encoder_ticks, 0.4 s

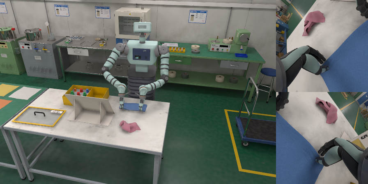R joints 46 35 -68 83 56 -75 87, 466 -136 32, -26 1 -97, 97 -2 -26, 13, tips 13 27 104, 18 53 105, 4 53 105. L joints 35 11 -43 73 42 -89 73, 471 53 31, -27 1 -96, -96 2 27, 16, tips 13 -26 104, 18 -54 105, 3 -54 105. Torso joints 372. Base. Camera 2192 256 1232, -86 -12 -50, -14 99 1
2566,2443,1271,2995,2687,1196,3033,13,13,27,104,18,53,105,4,53,105,2450,2177,1554,2877,2522,1039,2874,16,13,-26,104,18,-54,105,3,-54,105,372,0,0,2048

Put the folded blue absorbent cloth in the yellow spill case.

2579,2455,1280,3014,2711,1173,3036,25,13,21,105,18,57,105,4,57,106,2457,2179,1570,2902,2541,999,2882,28,12,-20,104,17,-59,105,3,-59,105,372,0,0,2048
